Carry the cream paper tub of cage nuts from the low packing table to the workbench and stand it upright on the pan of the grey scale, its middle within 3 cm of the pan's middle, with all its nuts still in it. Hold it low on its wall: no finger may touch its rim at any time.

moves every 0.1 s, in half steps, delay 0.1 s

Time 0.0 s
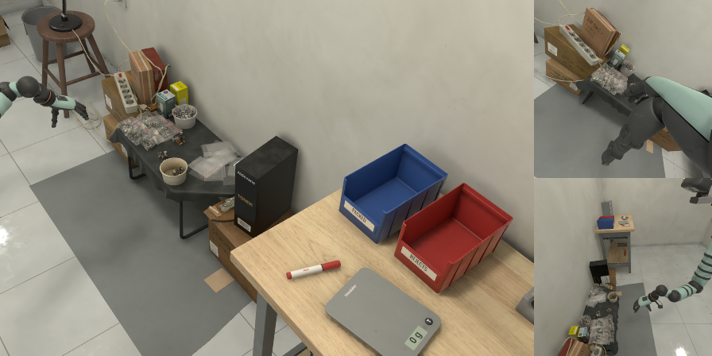C545 R324853673500600500579500561096t515488623i526605624m505606625r484606622l460602603e262818593

hold
B502497499
B506489498
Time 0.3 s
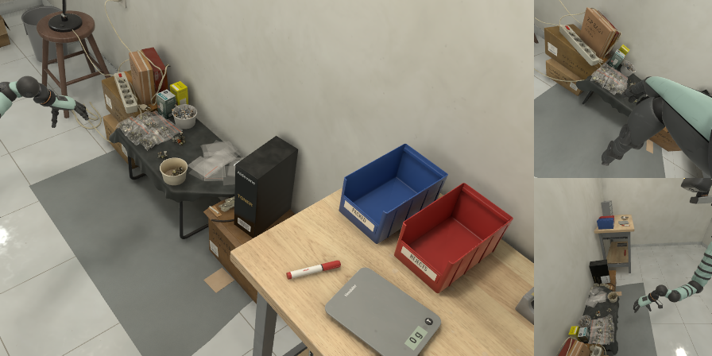C545 R324853673500600500579500561096t515488623i526605624m505606625r484606622l460602603e262818593

B511478496
B517467494
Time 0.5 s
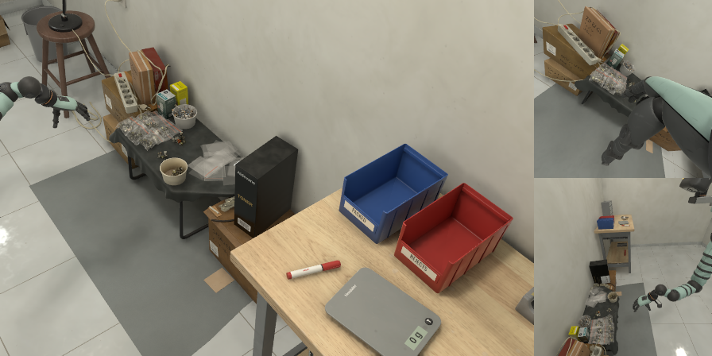C545 R327853672500600500579500561096t515488623i526605624m505606625r484606622l460602603e264818592

B522458492
B525451490
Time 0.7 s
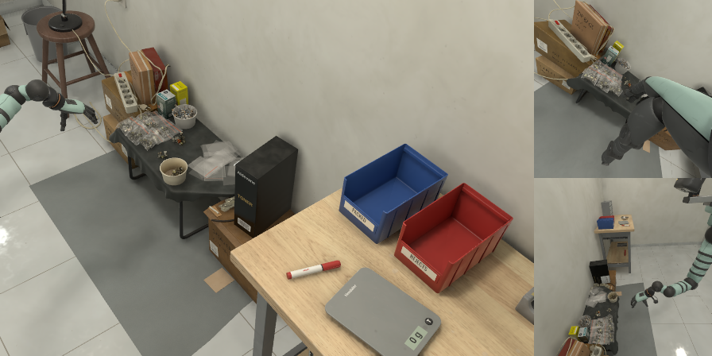C545 R336853667500600500580500560096t515488623i526605624m505606625r484606622l460602603e271818589

B528447489
B529445489
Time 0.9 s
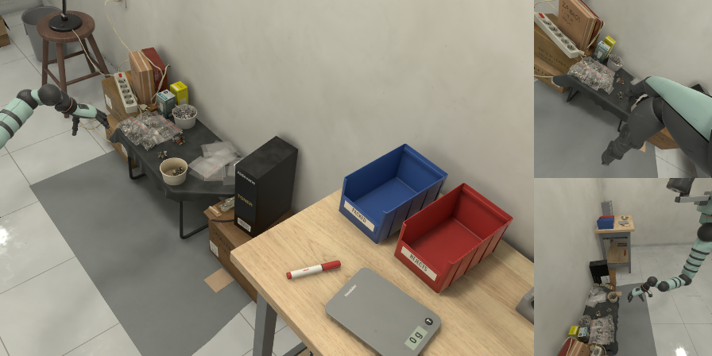C545 R349853661500600500581500559096t515488623i526605624m505606625r484606622l460602603e282818583

B529445489
B528447489
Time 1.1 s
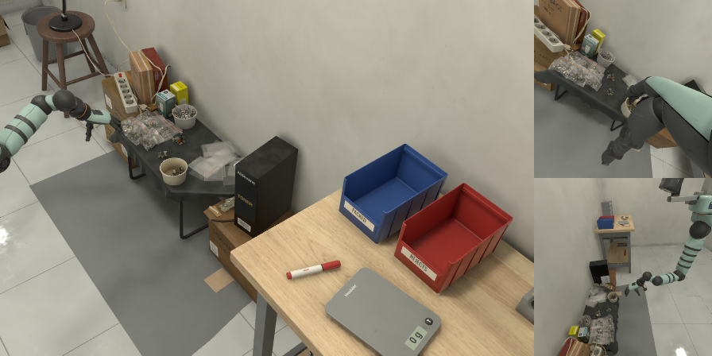C545 R364853653500600500582500557096t515488623i526605624m505606625r484606622l460602603e294818577

B525452490
B521458492
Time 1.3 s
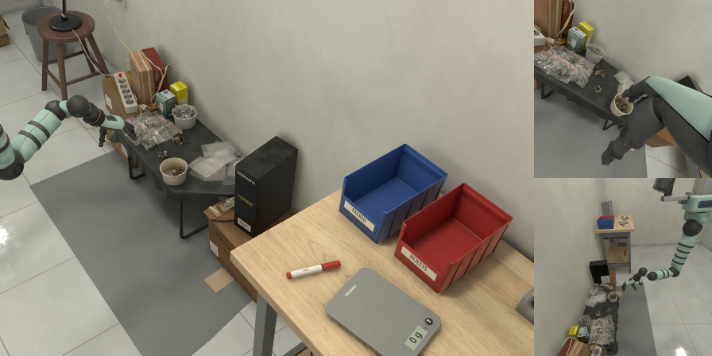C545 R377853645500600500583500556096t515488623i526605624m505606625r484606622l460602603e307818571

B517466494
B513476495
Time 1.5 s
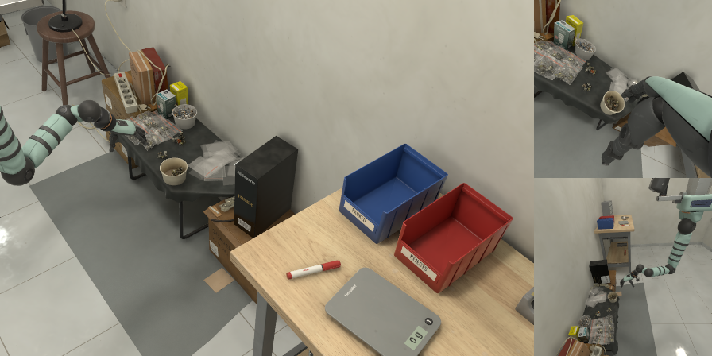C545 R387853640500600500584500555096t515488623i526605624m505606625r484606622l460602603e317818566

B507487497
hold
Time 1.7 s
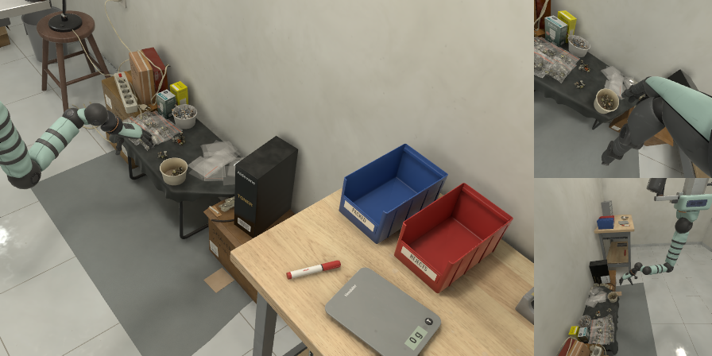C545 R393853636500600500584500554096t515488623i526605624m505606625r484606622l460602603e322818562

hold
hold
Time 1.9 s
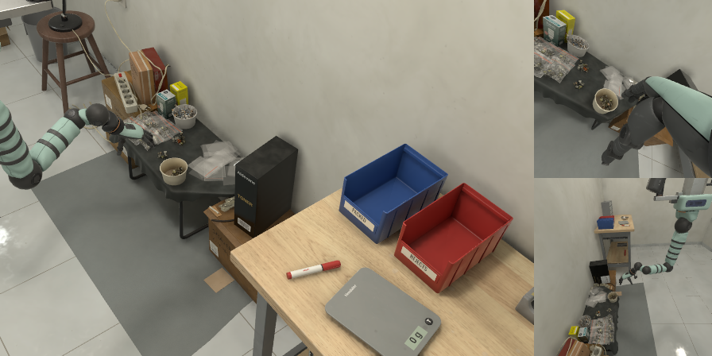C545 R392853637500600500584500554096t515488623i526605624m505606625r484606622l460602603e324818562

hold
hold
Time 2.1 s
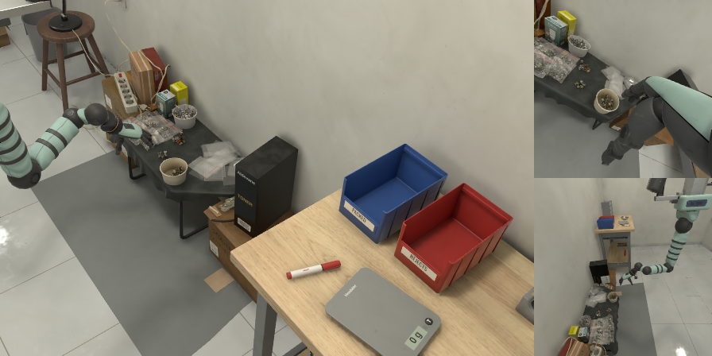C545 R392853637500600500584500554096t515488623i526605624m505606625r484606622l460602603e323818562

hold
hold
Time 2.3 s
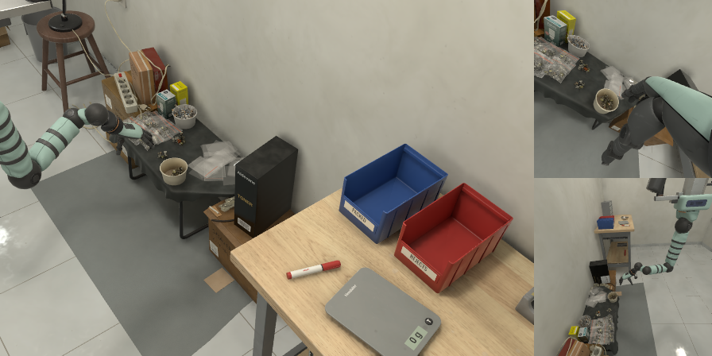C545 R392853637500600500584500554096t515488623i526605624m505606625r484606622l460602603e323818562

hold
hold
R500510500e500510500
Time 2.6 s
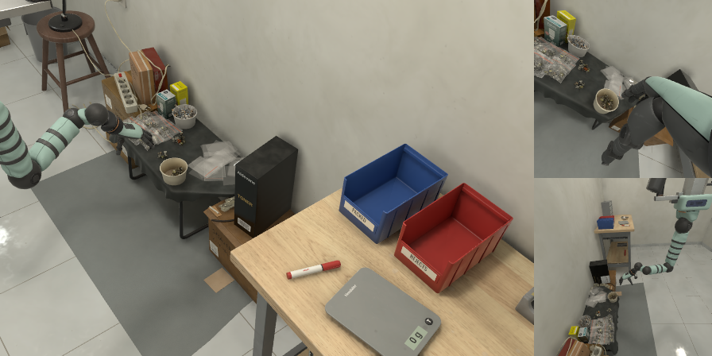C545 R392853637500600500584500554096t515488623i526605624m505606625r484606622l460602603e323818562

R500526500e500526500
R500538500e500538500
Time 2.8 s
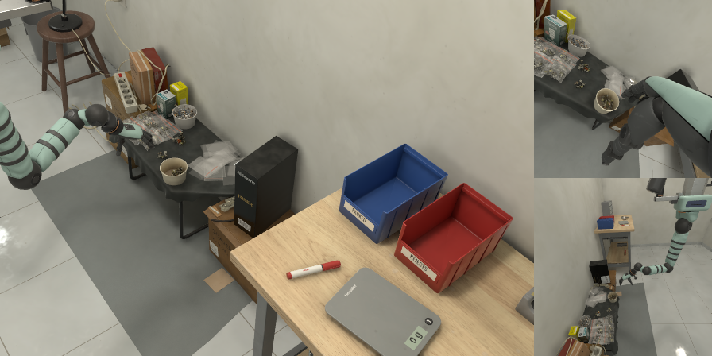C545 R392855637500600500584500554096t515488623i526605624m505606625r484606622l460602603e323819562

R500540500e500540500
R500534500e500536500
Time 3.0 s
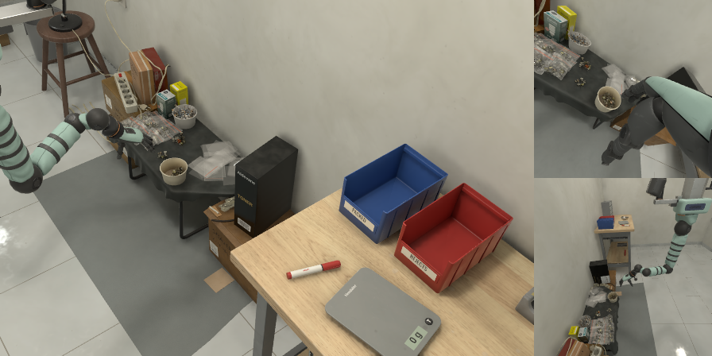C545 R392860637500600500584500554096t515488623i526605624m505606625r484606622l460602603e323823562

R500518500e502522501
R500504500
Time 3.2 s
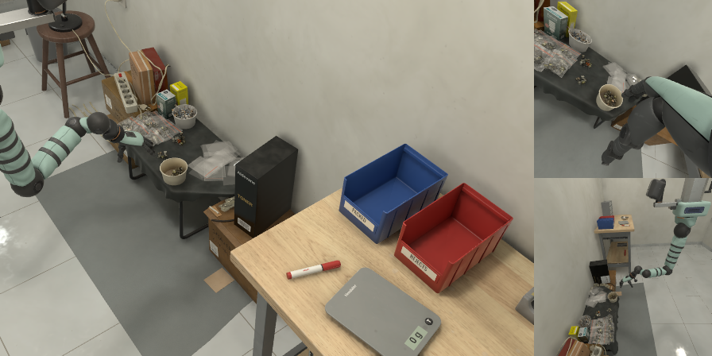C545 R392863637500600500584500554096t515488623i526605624m505606625r484606622l460602603e323827562

hold
hold
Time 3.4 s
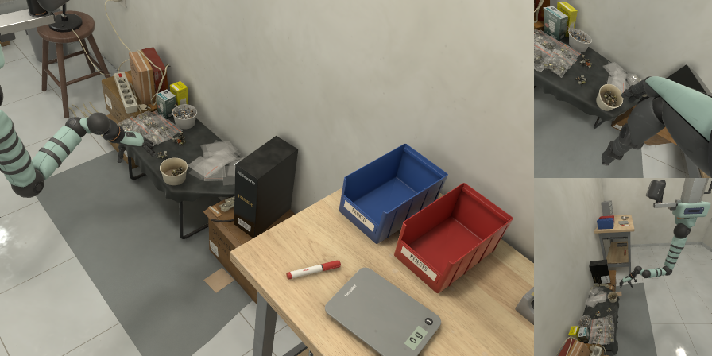C545 R392863637500600500584500554096t515488623i526605624m505606625r484606622l460602603e323828562

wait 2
Rr500497501
Rr502477499l503488505
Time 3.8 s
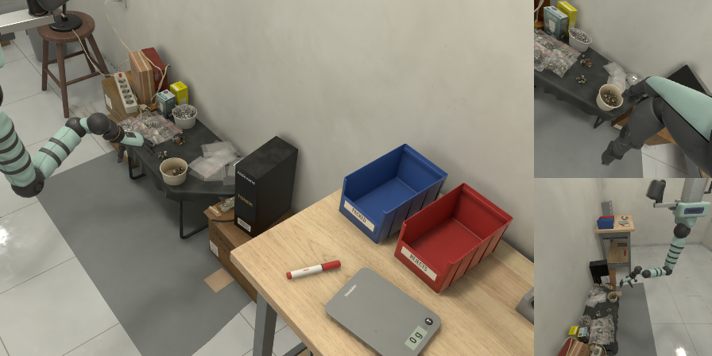C545 R392863637500600500584500554096t515488623i526605624m505606625r484606622l460602603e323828562

Rr505443480l509458503
Rr504440455l513438480
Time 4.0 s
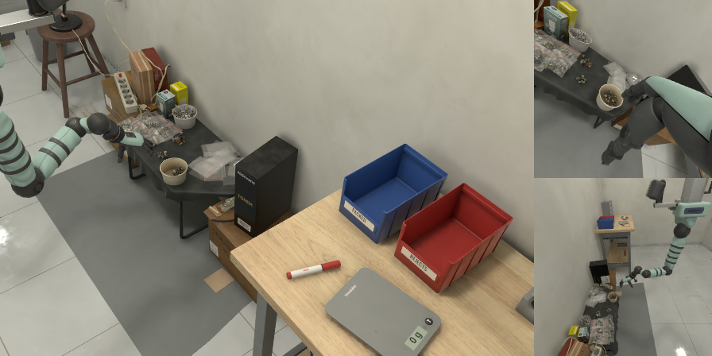C545 R392863637500600500584500554096t515488623i526605624m505606625r485591622l462595606e323828562

Rr502461449l509451456
Rl504478455
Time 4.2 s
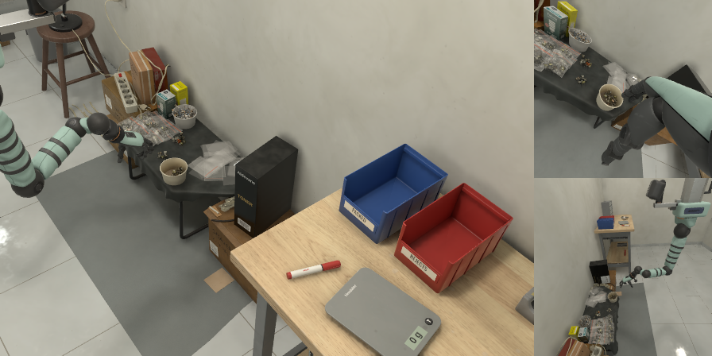C545 R392863637500600500584500554096t515488623i526605624m505606625r489544591l472547597e323828562

Rr500498487
Rr500500494
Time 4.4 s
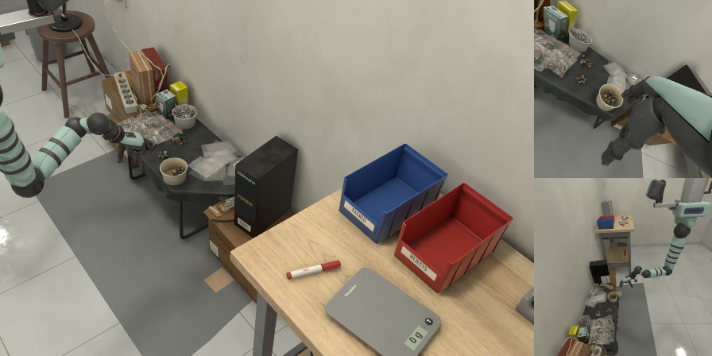C545 R392863637500600500584500554096t515488623i526605624m505606625r489540570l473537564e323828562

R502502501498498499500l500500497
R502506504498494496500
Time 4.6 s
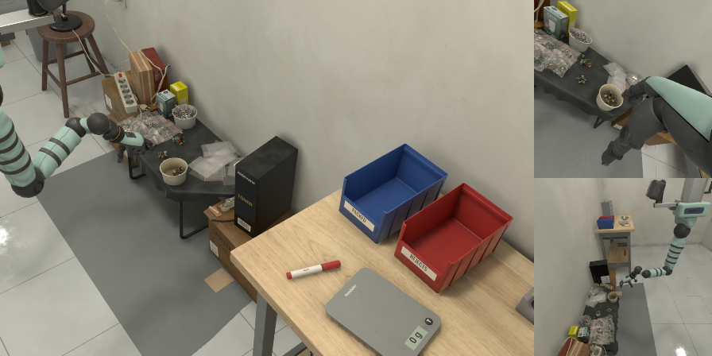C545 R392863637500600500584500554096t515488623i526605624m505606625r489540567l473538561e323828562

R502510507497488490500
R501514508495482486500
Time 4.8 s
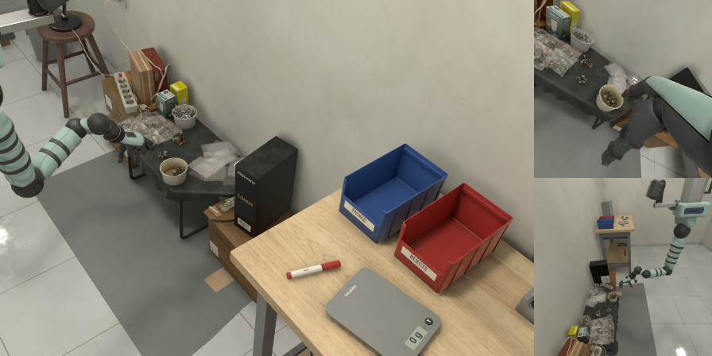C545 R393864637502600499582499557096t515488623i526605624m505606625r489540566l473538560e323828561

R504518511493478482500
R506520515493476480500
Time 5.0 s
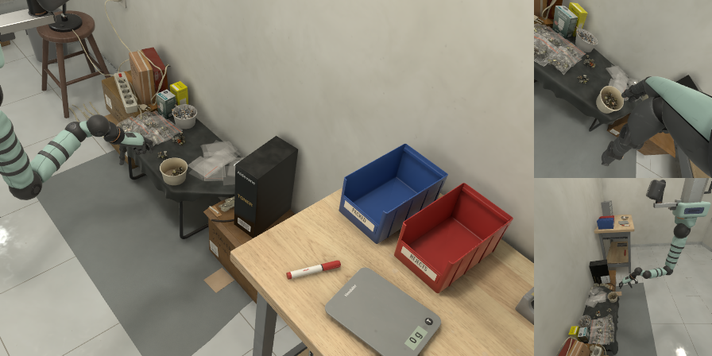C545 R393866638508600497577495563096t515488623i526605624m505606625r489540566l473538559e322828560

R505520516493474480500
R504522515493474480500
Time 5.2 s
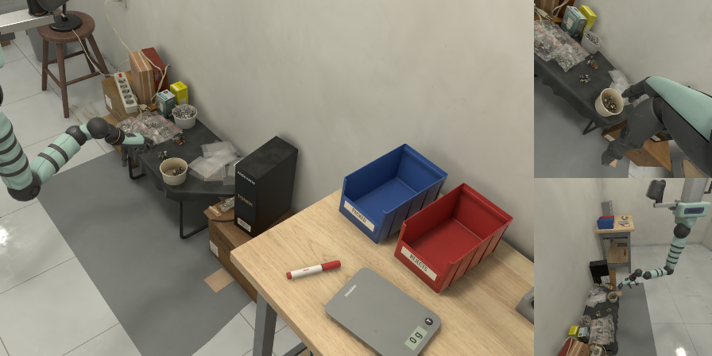C545 R394868640517598495570492571096t515488623i526605624m505606625r489540566l473538559e322828558

R505522514494474478500
R505522514494474478500
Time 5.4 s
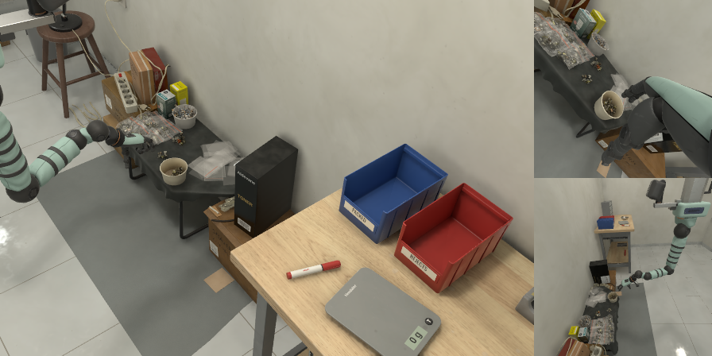C545 R395870642525597494562489578096t515488623i526605624m505606625r489540566l473538559e321829557

R505522514493474480500
R506524515493472480500
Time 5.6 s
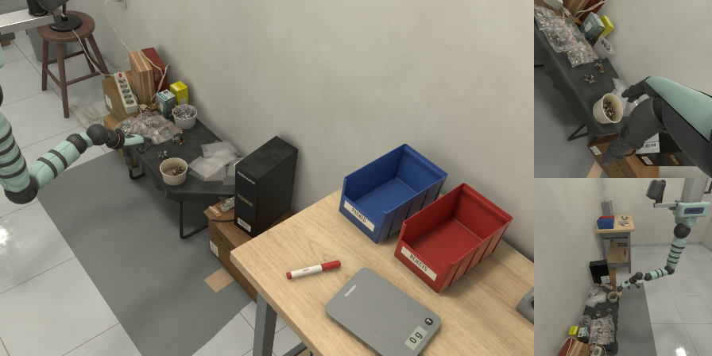C545 R396873643534594494553486584096t515488623i526605624m505606625r489540566l473538559e320829555

R506524515493474480500
R505522514493474480500
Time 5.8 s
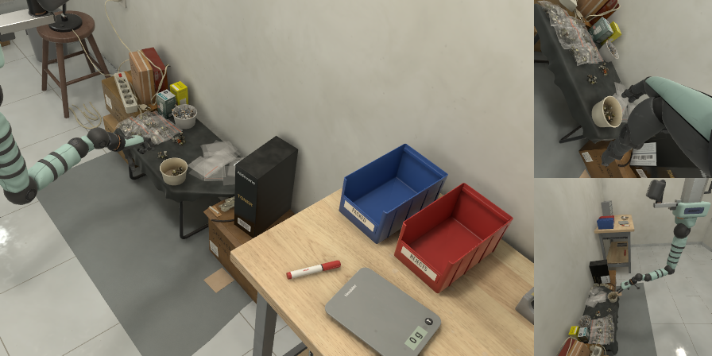C545 R397875645541591495542485589096t515488623i526605624m505606625r489540566l473538559e320829555

R505522514494474478500
R508524513492474477500
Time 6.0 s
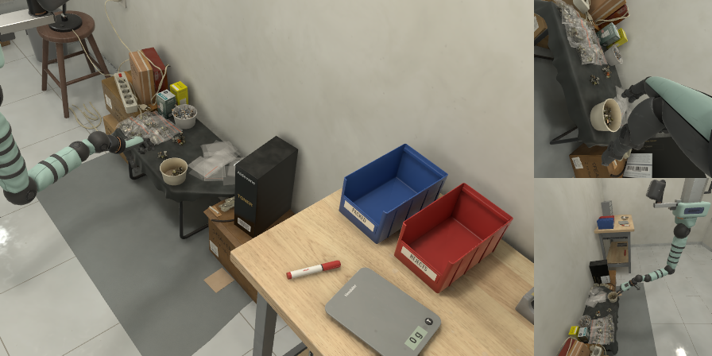C545 R398877647549587497532485593096t515488623i526605624m505606625r489540566l473538559e320829554

R508524513491472478500
R508522513493472480500
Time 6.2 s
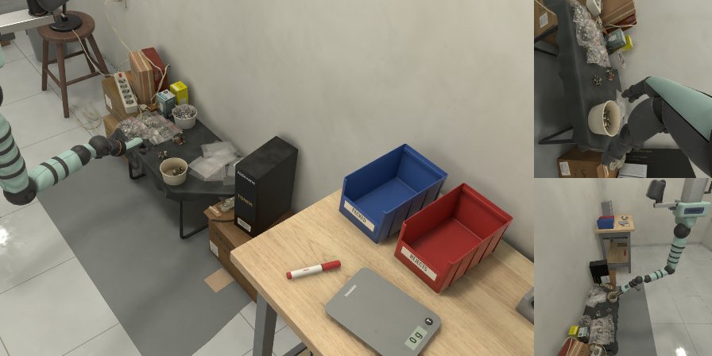C545 R399880648557582500521486597096t515488623i526605624m505606625r489540566l473538559e320829554

R508522513493474480500
R506524512493474480500
